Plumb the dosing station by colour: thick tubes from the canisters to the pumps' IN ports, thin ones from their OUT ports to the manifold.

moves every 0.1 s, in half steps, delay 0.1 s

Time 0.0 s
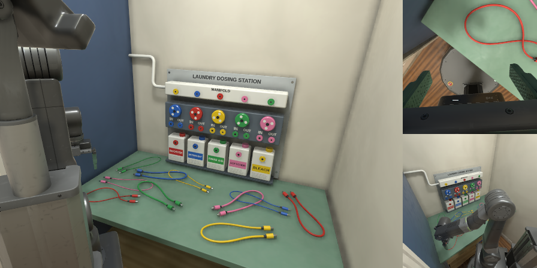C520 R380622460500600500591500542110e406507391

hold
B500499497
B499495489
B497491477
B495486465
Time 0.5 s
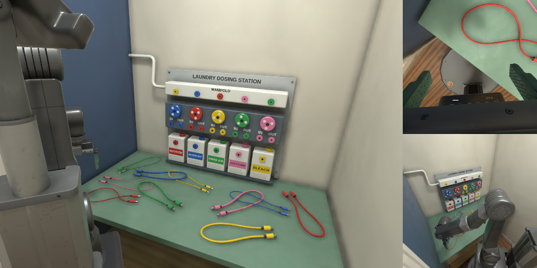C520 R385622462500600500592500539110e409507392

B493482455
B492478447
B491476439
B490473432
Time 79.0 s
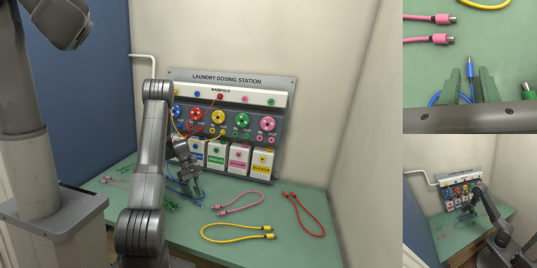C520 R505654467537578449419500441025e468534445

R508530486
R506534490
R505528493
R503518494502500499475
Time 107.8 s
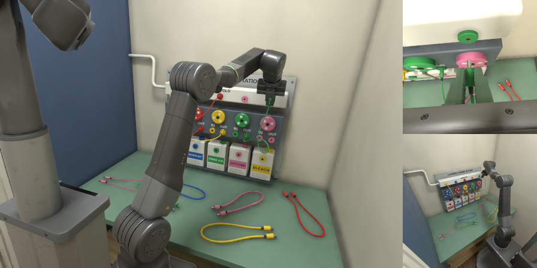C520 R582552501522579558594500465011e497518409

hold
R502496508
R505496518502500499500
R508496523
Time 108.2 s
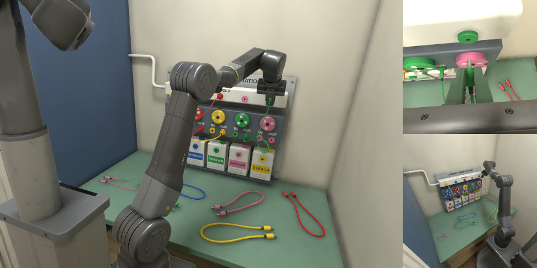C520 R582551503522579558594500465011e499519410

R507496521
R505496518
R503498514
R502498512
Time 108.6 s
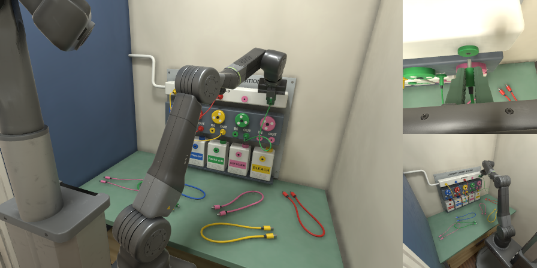C520 R584551507522578558594500465011e501522414

R501498511502500499500
R501498506
hold
hold
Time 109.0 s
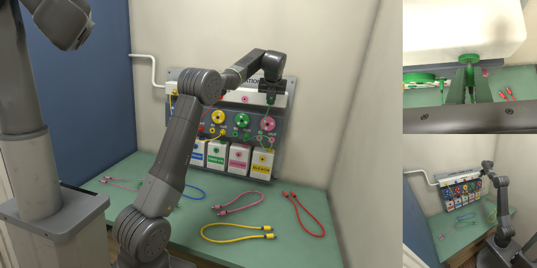C520 R585551509522578559594500465011e502522416

hold
R502498508502500499500
R505498518503500498500
R507498526
R509498529505500497500
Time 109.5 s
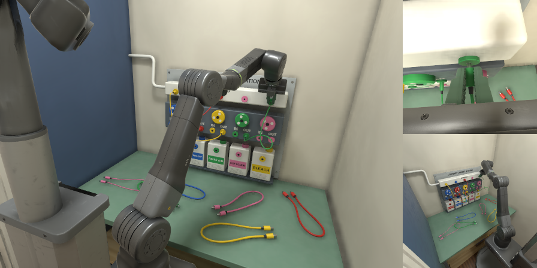C520 R586551511522578559594500465011e504524418

R509498529
R507498521
R500498504503500498500
R495496491502500499500
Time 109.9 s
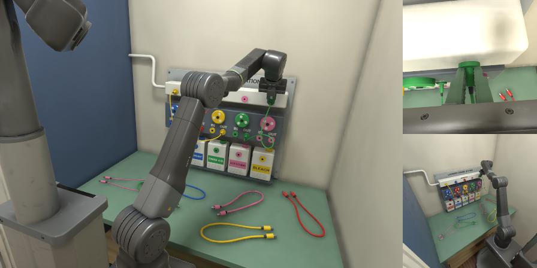C520 R586551512522578558594500465011e504525418

R493496488500500500500
R492496486500500500519
R492496486
R492496486498500501500
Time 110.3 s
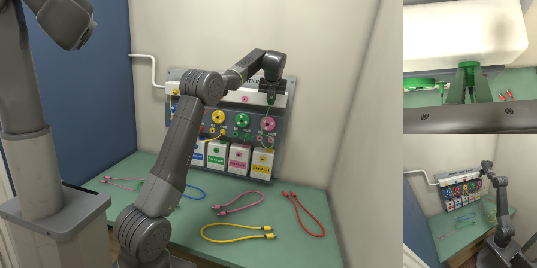C520 R586551512523577559594500465011e503523417

hold
hold
hold
hold
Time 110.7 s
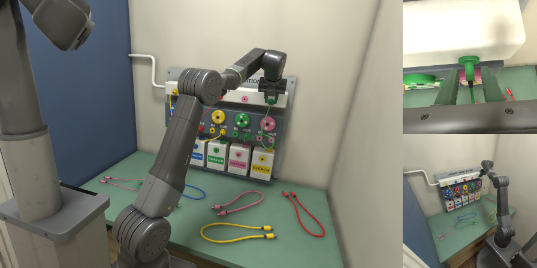C520 R585551510522578559594500465030e502523416

hold
hold
hold
R492480482
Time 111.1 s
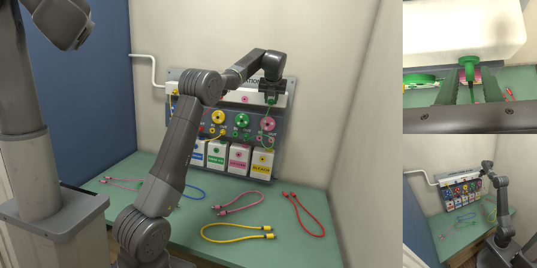C520 R585551510522578559594500465030e503523416

R481464462
R457456439502496499500
R434462427502492499500
R412480423503488498500
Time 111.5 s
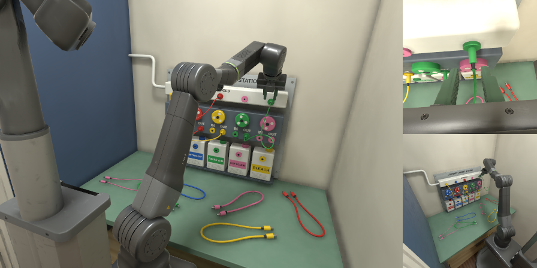C520 R577543499521577560595500467030e494516405

R399506430503484498500
R393522438504484500500
R393532443504482500500
R395542446504482500500
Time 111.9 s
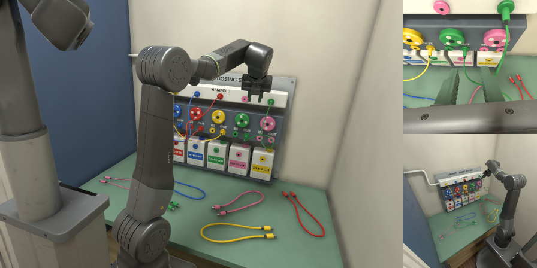C520 R555547485514575565598500479030e477508385

R398554452503482501500
R401564461503480501500
R404572471503478501500
R409582484503478501500
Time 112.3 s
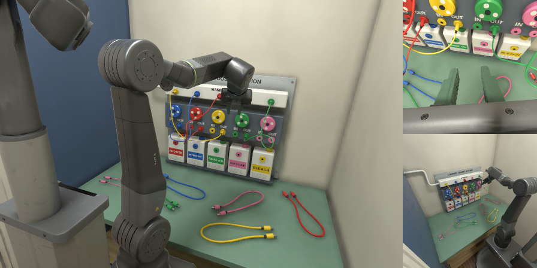C520 R533561476505572569600500494030e465507370

R411588497502478499500
R415592508500476500500
R418592513501476502500
R422594516501476502500
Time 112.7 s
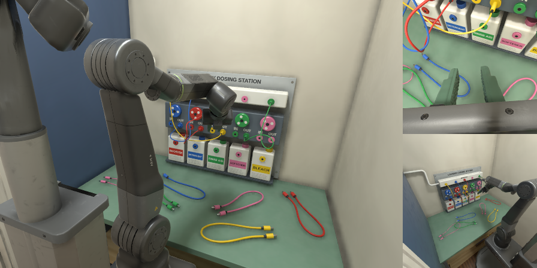C520 R514581477493571570599500511030e464507368

R423592518500476500500
R421592519500476500500
R419594520500476500500
R419594520498476501500
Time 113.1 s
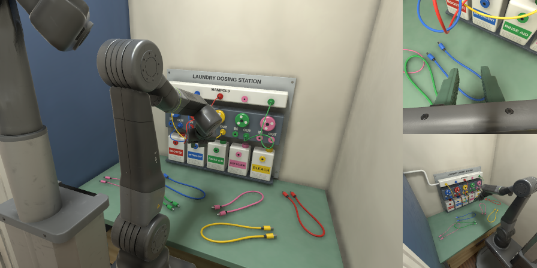C520 R497602481480571567596499529030e468507376

R421592519498476501500
R421592519498476501500
R419590520497476499500
R419590522497476499500
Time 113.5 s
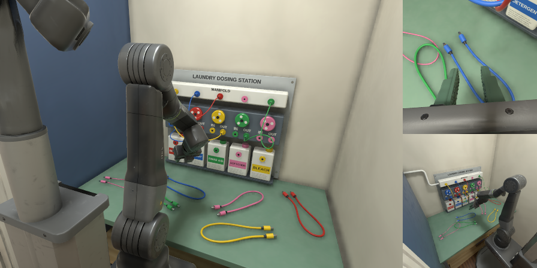C520 R479622486469573561589500546030e472509393

R420590524499476498500
R424590528500474500500
R427588538498472501500
R443576562498470501500
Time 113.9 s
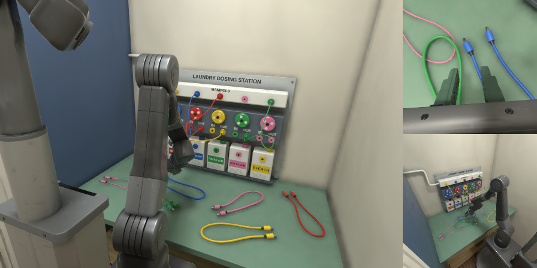C520 R463642493458574553579500562030e474517417

R461562586501468502500
R492542601503476501500
R517522600500486500500
R524508576500494500500
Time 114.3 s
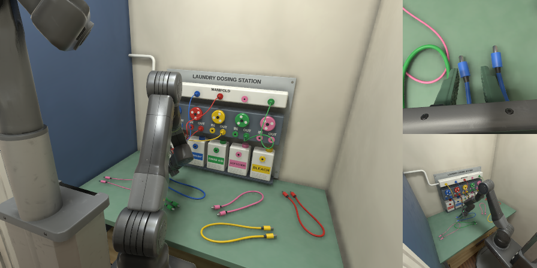C520 R459653513449574545566500575030e475530438

R518502549
R511500524
R504498507
hold
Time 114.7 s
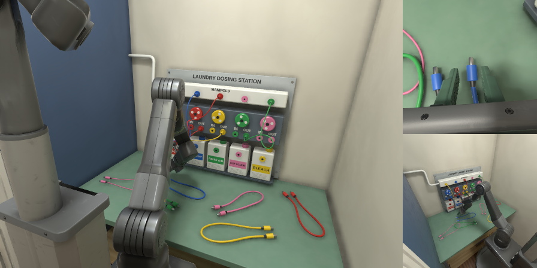C520 R462654520449573545566500575030e476533442

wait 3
R501498497
R503498498
hold
hold
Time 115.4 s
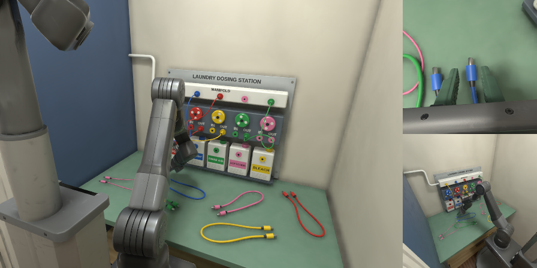C520 R462653520449573545566500575030e477533442

R499498498
hold
R497504499
R495514503501500502500
R492526507
R492534507501500502500
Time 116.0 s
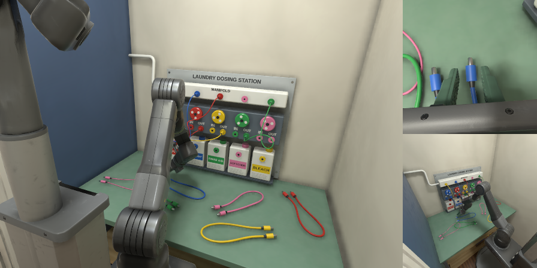C520 R461656521448573545566500575030e477535445

R493532504
R496522500
R497510499502500499470
R499504498
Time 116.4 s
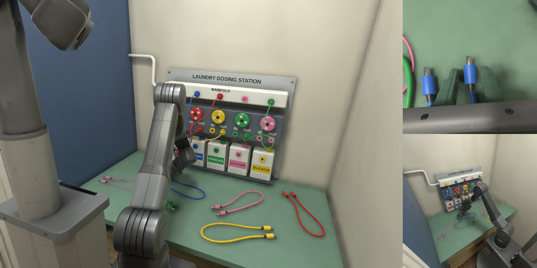C520 R460662522448572545566500575030e477538448

hold
hold
hold
hold
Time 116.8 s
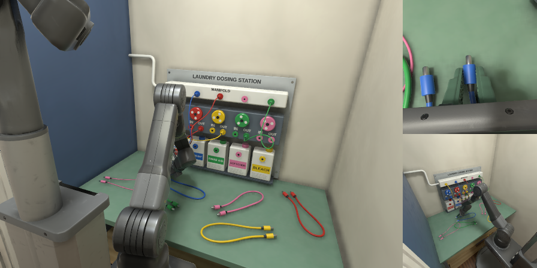C520 R460662522448572546566500575016e477539448

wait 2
R499474498
R497452495
R490456469
R481472444
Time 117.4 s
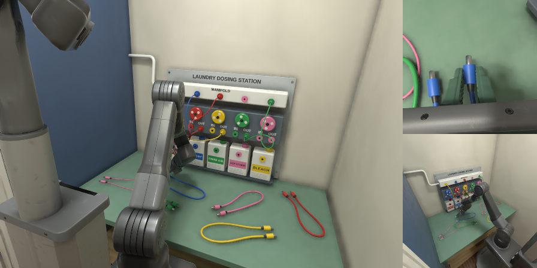C520 R459655519448572546566499575016e475533443

R477474426500504500500
R479466413497510499500
R491440414496520497500
R505414422495526496500
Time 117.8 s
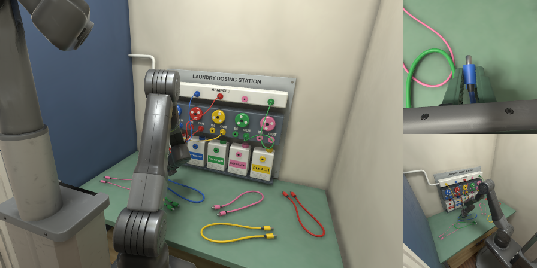C520 R455647502453573549572500569016e472522427

R515394441495524496500
R523386460496522497500
R528380476496520497500
R531378481496518497500
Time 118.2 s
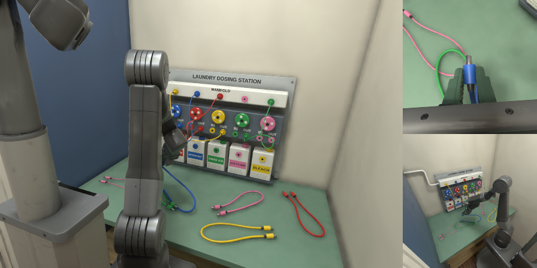C520 R459623492463576554583500556016e468510397

R531378485496516497500
R531378490496518497500
R532378491494520497500
R532378491492520498500
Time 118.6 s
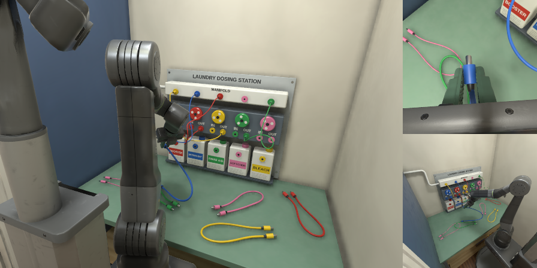C520 R466596490472578556590500545016e467507375

R531378490492520498500
R531380490492522498500
R531380490492526498500
R529390491492530498500
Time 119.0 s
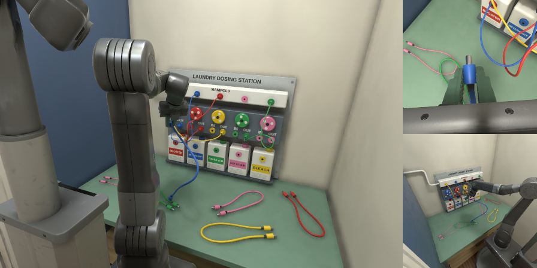C520 R473569487483582555596501529016e467507365

R527442494492538498500
R522504499495546498500
R512566505500542500500
R504606507503534501500
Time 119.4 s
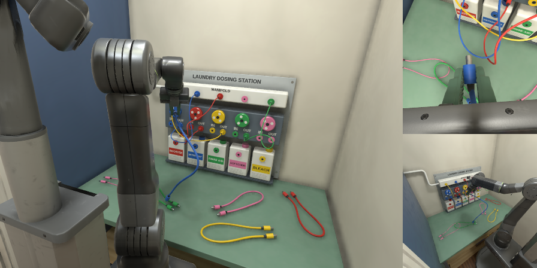C520 R478568487501584554600500498016e467507364

R500626509502528499500
R499628510502526499500
R500624512503524501500
R503622517503520501500
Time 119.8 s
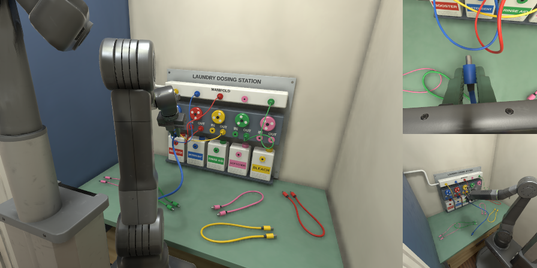C520 R478595489512583555598500478016e466507375

R507622526503518501500
R511616537500516500500
R521592559500514500500
R532566583
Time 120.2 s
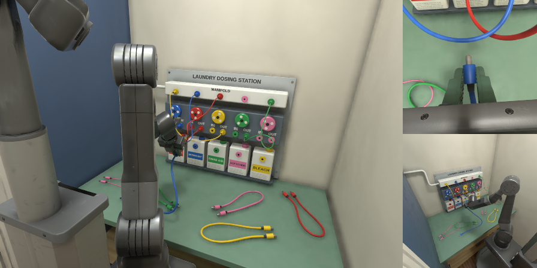C520 R480620498519583553594500467016e464510399

R538540602501504502500
R543520611
R544510613
R542508605
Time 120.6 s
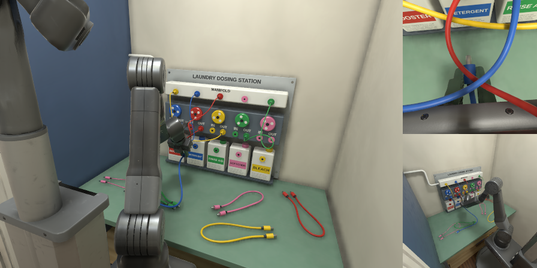C520 R489626522519583553594501465016e466519422

R530508579
R520504548
R510498522
hold
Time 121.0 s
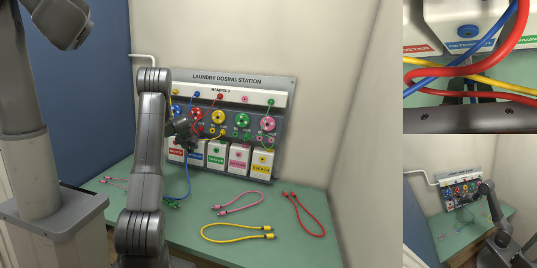C520 R494628534519582553594501465016e467524431

hold
hold
hold
R505498509
R508496518499502498500
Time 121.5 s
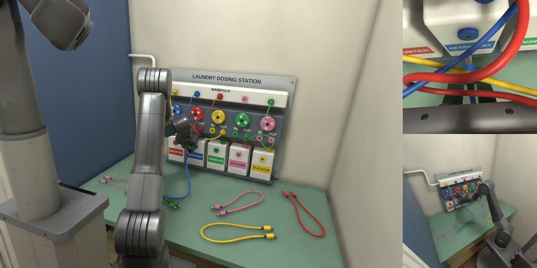C520 R494628535519582553594501465016e467525432

R510496522
R509496520
R510496517498500501500
R508498514
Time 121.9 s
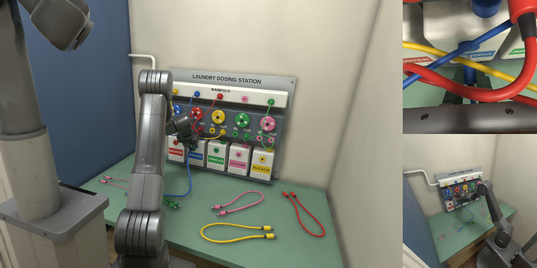C520 R496628540520582553593500465016e468527435

R507498512
R506498510
R504498507
hold
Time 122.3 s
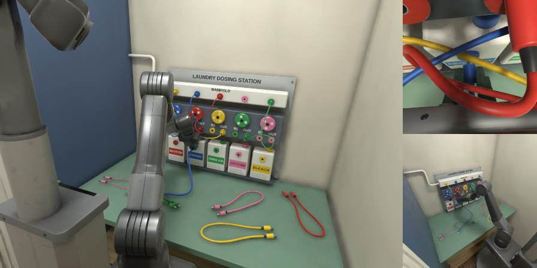C520 R497627542521583552593499464016e468528437

hold
hold
R505498513503498501500
R508500523
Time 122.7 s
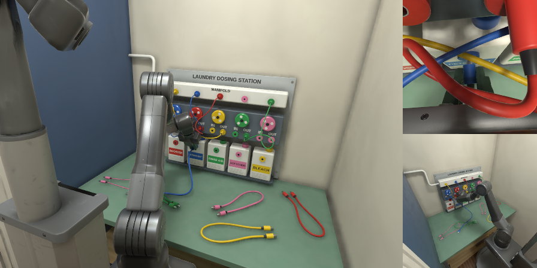C520 R497627542521582553593499464016e468528437

R512500530504500500500
R513500536
R512500534
R509500525504498500500
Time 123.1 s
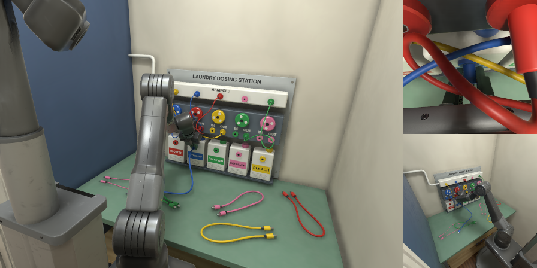C520 R498628544521583552593499464016e469530439

R505500513504498500500
R501498502503498501500
R500498500
hold
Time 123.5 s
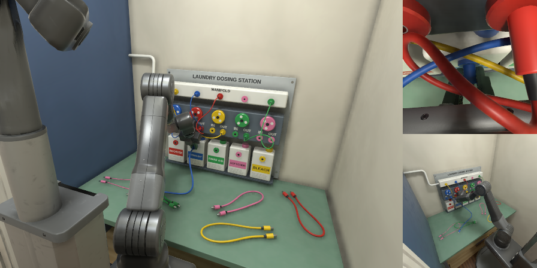C520 R498628544521582553593499464016e469529438

hold
R500498500501500502500
R499498498498500501500
R499498494
R498498492
R497498490
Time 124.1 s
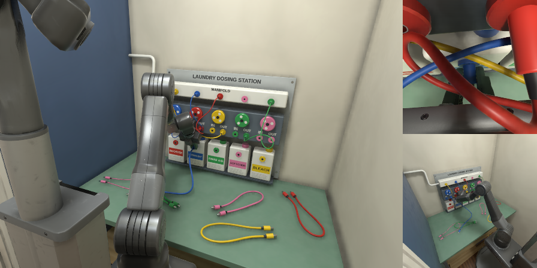C520 R498628544521582553593499464016e469529438

hold
hold
R500496496500500500500
hold
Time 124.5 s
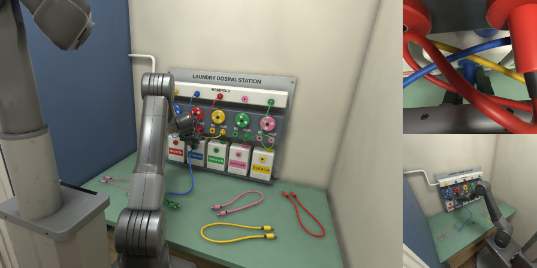C520 R498628544521582553593499464016e468529438

hold
hold
R501498497
hold
hold
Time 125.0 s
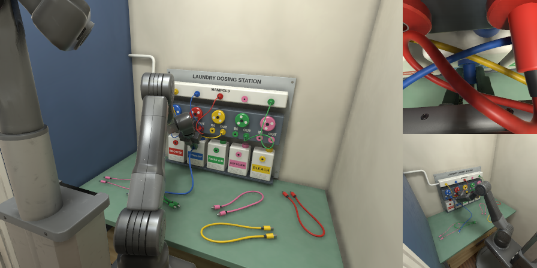C520 R498628544521582553593499464016e468529438

hold
R501498497500500500514
hold
hold
hold
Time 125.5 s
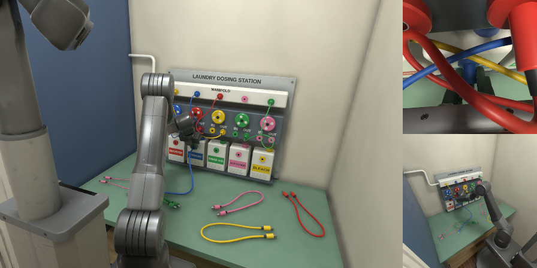C520 R498627544522582553593499464030e468529438

hold
hold
R492482477497498504500
R482464455
R477460437
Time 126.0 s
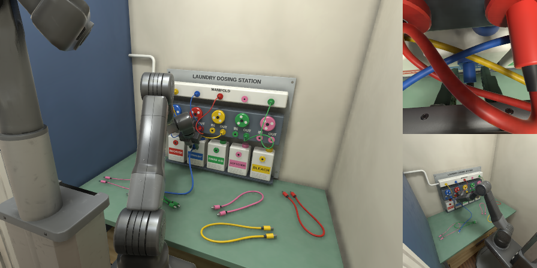C520 R497625541520582553594500465030e468525433

R475472429
R473482426
R472488424
R472490421
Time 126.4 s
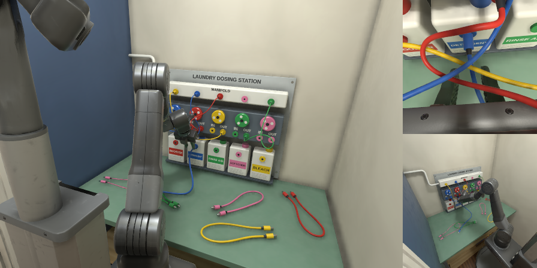C520 R491620526520582553594500465030e466518420

R472490420
R472488420
R472488421
R479492420498500501500
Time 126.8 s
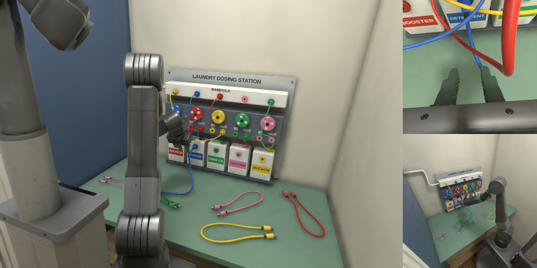C520 R485617509520582553594500465030e464512405

R493496422497498502500
R532504423495492503500
R575514424492490502500
R599522431494490501500
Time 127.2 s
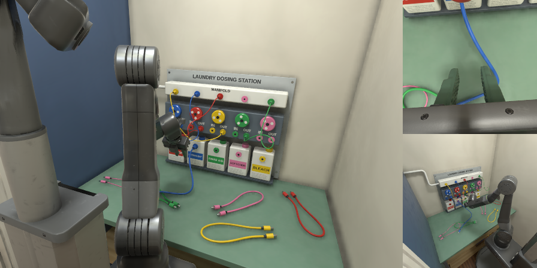C520 R488618492517584551595500469030e467509392

R608526440494490501500
R612528450497492502500
R612528454497494502500
R613528456497494499500
